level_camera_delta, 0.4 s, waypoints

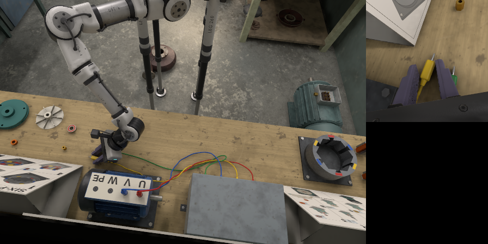R -297 838 277, -71 67 -23, -30 0 95, 27. Camera 854, 4 89 46, 100 -4 0

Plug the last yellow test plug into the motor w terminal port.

R500502500500500500489
